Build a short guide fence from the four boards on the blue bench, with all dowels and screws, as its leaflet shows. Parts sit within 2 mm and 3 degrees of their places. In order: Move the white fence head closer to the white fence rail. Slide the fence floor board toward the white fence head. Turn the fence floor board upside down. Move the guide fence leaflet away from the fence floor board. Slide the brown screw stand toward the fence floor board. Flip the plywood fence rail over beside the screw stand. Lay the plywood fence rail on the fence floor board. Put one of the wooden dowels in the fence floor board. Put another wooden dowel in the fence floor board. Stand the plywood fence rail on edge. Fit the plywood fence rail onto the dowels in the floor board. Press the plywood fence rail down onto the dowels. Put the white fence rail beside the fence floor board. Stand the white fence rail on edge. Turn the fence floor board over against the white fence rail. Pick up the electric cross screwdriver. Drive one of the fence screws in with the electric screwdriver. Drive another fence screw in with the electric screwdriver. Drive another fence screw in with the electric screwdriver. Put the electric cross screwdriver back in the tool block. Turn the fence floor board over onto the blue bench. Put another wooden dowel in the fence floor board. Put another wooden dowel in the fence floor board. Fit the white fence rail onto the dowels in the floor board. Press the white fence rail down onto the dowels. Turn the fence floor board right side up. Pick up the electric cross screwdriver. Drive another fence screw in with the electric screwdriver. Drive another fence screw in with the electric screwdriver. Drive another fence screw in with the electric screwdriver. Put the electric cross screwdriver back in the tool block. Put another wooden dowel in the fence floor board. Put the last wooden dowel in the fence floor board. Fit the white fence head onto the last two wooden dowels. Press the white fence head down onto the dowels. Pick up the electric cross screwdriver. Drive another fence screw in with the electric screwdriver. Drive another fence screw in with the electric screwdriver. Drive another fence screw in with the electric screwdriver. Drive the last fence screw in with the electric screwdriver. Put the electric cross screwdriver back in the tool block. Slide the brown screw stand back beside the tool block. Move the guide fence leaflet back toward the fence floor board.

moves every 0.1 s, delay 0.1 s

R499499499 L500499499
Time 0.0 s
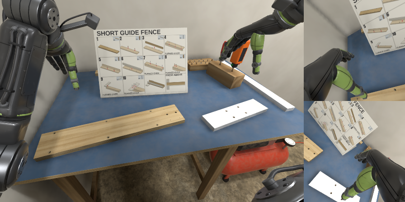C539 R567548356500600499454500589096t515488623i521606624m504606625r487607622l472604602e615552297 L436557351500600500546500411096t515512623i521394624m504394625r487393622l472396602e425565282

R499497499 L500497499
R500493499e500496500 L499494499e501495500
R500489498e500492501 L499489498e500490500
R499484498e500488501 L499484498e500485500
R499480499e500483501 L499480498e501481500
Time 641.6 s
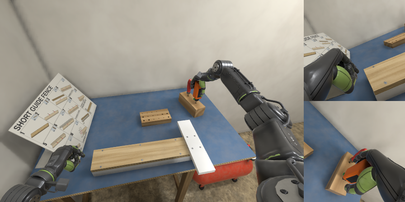C539 R564619420501600502463498593066t515507624i521589625m504587625r488595622l473587610e585578323 L427635327526583549516546413000t521456580i517452624m506456575r490460566l478462559e406623209

R500462497
R500461498l500501500
R500465498l501499500
R499472498
R499483498
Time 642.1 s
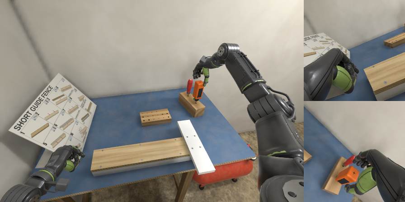C539 R564601420501600502463498593064t515507624i521586625m504586625r488587622l472589609e585571325 L427635327526583549516546413000t521456580i517452624m506456575r490460566l478462559e406623209

hold
hold
hold
hold
R490503490500500499500 L501491496500498501500
R480508480501501497500e516509489 L503483494500495503500
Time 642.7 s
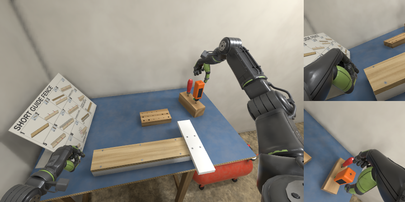C539 R564597420501600502463498593064t515507624i521586625m504586625r488587622l473589609e584569326 L427635327526583549516546413000t521456580i517452624m506456575r490460566l478462559e406623209

R471513470502502495500e522511483 L505476492500492505500
R466516464503502495500e520510484 L505471490500490505500
R462519462503502495500e515509486 L505469490500490505500
R461519462502502495500 L505469491500490506500
R461518463502502495500 L504469491501490506500
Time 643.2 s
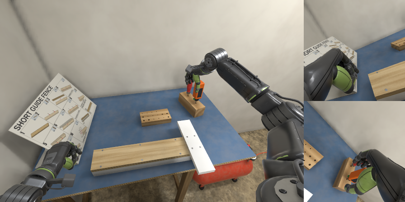C539 R549605405510599506466497594064t515507624i521586625m504586625r488587622l473589609e594574318 L429623324513585551524547415000t521456580i517452624m506456575r490460566l478462559e414628211

R462518463502502495500 L505470491500490505500
R462518463502501495500 L506470491500490505500
R463518463502501494500 L506469490500490506500
R463518463502502494500 L505469490500490506500e508497529
R462518462502502494500 L506470491500490506500e495491533
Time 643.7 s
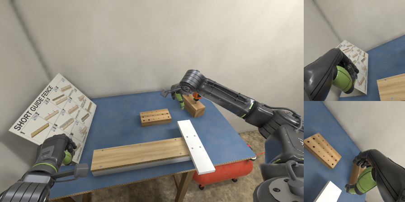C539 R530615386520597511468496595064t515507624i521586625m504586625r488587622l473589609e592581317 L431607319494585553535551422000t521456580i517452624m506456575r490460566l478462559e423630221

R462519462502502494500 L506470491500490505500e487484536
R462519463502502495500 L505470491500490505500e492483538
R463518463502502495500 L505470491500490506500e503484539
R465517464502502494500 L506471491499491506500e511486537
R471514471502502495500 L505475492499492504500e516490530
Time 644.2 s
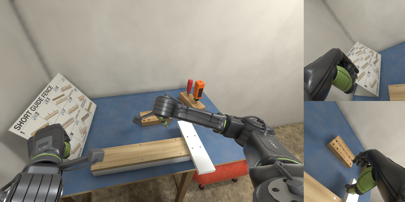C539 R510626366530594514472495596064t515507624i521586625m504586625r488587622l473589609e577593321 L434591314475583550544556430000t521456580i517452624m506456575r490460566l478462559e421623239

R478510479502501497500 L503482494500494503500e514493520
R488505488 L501491496500497502500
R496500495500500499500
hold
hold
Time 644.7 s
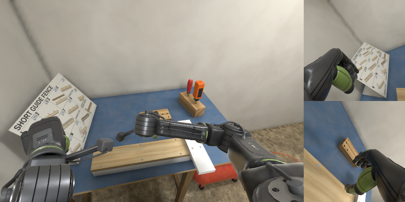C539 R501630356535592516473494596064t515507624i521586625m504586625r488587622l473589609e566599322 L435583312467582547547558433000t521456580i517452624m506456575r490460566l478462559e426620249

R500499499
hold
R500500499 L500499498
R500500499
R500500499 L500499498
L500499498
R500499499
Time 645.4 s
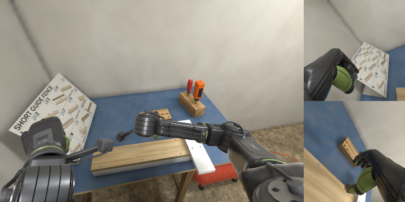C539 R501631357536592515473494596064t515507624i521586625m504586625r488587622l473589609e566599322 L435583312467582547547557433000t521456580i517452624m506456575r490460566l478462559e426620249

hold
Ri499501500m500499500
Rt500495501i498506501m500489498r500493499l500499500
Rt500488501i496513501m501467480r500473490l502481501
Rt500484500i495516499m501460461r502456466l506457488
Rt501486498i496512497m501470457r502462450l506453465
Rm500488472r502481456l504469454
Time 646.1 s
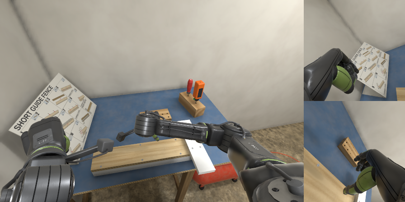C539 R501631357536592515473494596066t515496625i518599626m505555606r488559610l475568609e566599322 L435583312467582547547557433000t521456580i517452624m506456575r490460566l478462559e426620249

Rm501498489l501491464
Rm501499494l500501485
Rm501500495l501500496
Rl501500498
B503499499
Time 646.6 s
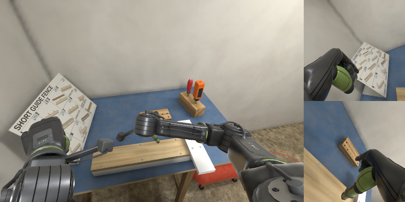C539 R501631357536592515473494596069t516488623i516601625m506543576r490540567l479538563e566599322 L435583312467582547547557433000t521456580i517452624m506456575r490460566l478462559e426620249

B512497497
B524494495
Rl500501499 B535491493
B543488491
B548487489
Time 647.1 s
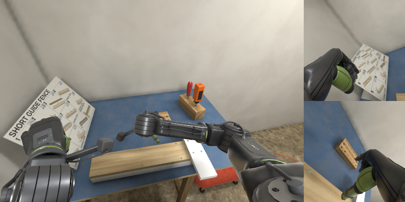C539 R501630358536592516473494596069t516488623i516601625m506543574r490540566l479538561e566599324 L435583313467581547547558434000t521456580i517452624m506456575r490460566l478462559e426620251

Rl500500499 B551487488
B550487488
B547487490
B540489491
B532492493
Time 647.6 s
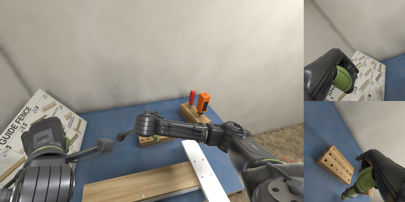C539 R501631356536592515473494596069t516488623i516601625m506543574r490540566l478539560e567599321 L435583312467582547547557433000t521456580i517452624m506456575r490460566l478462559e426620248

B521495495
B509497498
hold
hold
hold
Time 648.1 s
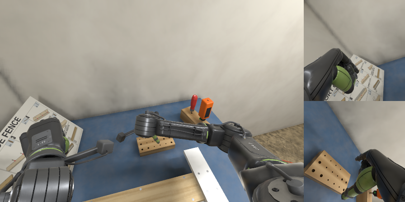C539 R501631355536592515473494596069t516488623i516601625m506543574r490540566l478539560e567599320 L435583311467582547547557433000t521456580i517452624m506456575r490460566l478462559e426620248

hold
hold
hold
hold
hold
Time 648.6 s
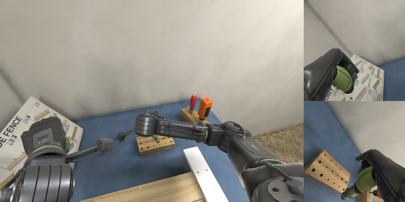C539 R501631357536592515473495596069t516488623i516601625m506543574r490540566l478539560e566599321 L435583312467582547547557433000t521456580i517452624m506456575r490460566l478462559e426620248

hold
hold
hold
hold
hold
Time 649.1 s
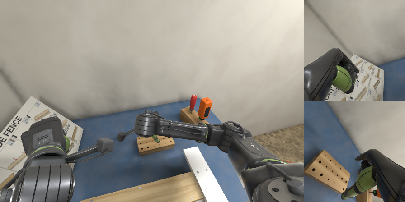C539 R501631357536592515473494596069t516488623i516601625m506543574r490540566l478539560e566599322 L435583312467582547547557433000t521456580i517452624m506456575r490460566l478462559e426620249

hold
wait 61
R499513499
R498527499500499499500
R498534499500499498500
R498532500
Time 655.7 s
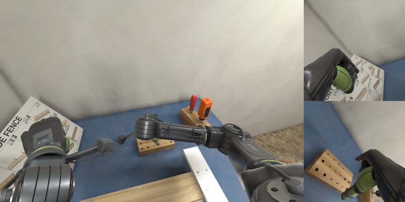C539 R501637357536592515473495596069t516488623i516601625m506543574r490540566l478539560e567601320 L435583312467582547547557433000t521456580i517452624m506456575r490460566l478462559e426620249

R499528500501499499500
R501523500
R503518500
R504513501500500500500
R505511501
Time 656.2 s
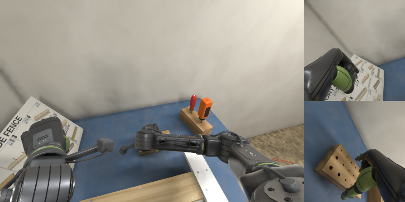C539 R501652357538591516471495596069t516488623i516601625m506543574r490540566l478539560e567605317 L435583312467582547547557433000t521456580i517452624m506456575r490460566l478462559e426620249

R505510501e504499500
R503506500i500505498
hold
hold
Ri500504499
hold
